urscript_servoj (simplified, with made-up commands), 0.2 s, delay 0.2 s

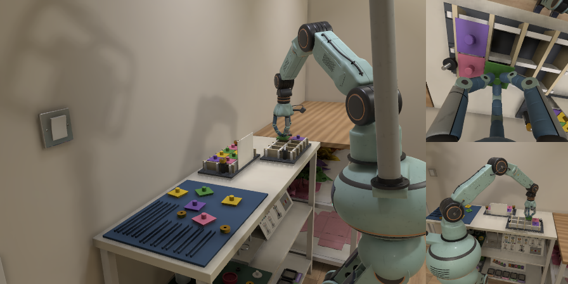R joints 47 47 78 6 50 -123, 395 -447 93, 0 -1 -100, 32 95 -1, 10, tips 0 -13 147, 12 7 146, -11 6 147. Torso joints 286. Base. Camera -110 1157 537, 47 -84 -28, -88 -48 -4
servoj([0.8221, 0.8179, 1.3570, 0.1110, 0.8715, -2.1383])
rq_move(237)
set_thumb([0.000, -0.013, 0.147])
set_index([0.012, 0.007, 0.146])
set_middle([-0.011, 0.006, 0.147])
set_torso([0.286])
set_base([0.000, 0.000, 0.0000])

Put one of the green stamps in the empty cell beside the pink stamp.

servoj([0.8239, 0.8118, 1.3925, 0.1281, 0.8137, -2.1855])
rq_move(255)
set_thumb([0.000, -0.001, 0.141])
set_index([-0.001, 0.000, 0.138])
set_middle([0.004, -0.004, 0.137])
